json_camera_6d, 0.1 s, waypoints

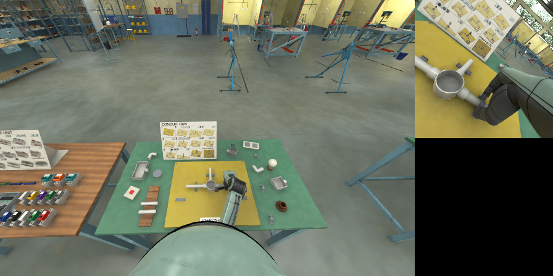R 125 308 915, 1 70 72, -1 -72 70, 11, tips 20 34 149, 21 75 150, 8 54 76, -14 52 68. Base. Head 0 45. Camera 891, 0 -71 -71
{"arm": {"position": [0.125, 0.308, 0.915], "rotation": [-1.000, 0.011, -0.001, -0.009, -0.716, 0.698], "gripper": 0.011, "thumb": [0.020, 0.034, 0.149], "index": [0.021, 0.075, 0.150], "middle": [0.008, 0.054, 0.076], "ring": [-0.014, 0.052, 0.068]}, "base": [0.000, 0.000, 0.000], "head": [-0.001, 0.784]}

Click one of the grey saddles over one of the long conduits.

{"arm": {"position": [0.125, 0.307, 0.914], "rotation": [-1.000, 0.012, -0.001, -0.009, -0.716, 0.698], "gripper": 0.013, "thumb": [0.020, 0.032, 0.149], "index": [0.021, 0.076, 0.150], "middle": [0.008, 0.054, 0.076], "ring": [-0.014, 0.052, 0.068]}, "base": [0.000, 0.000, 0.000], "head": [0.001, 0.788]}
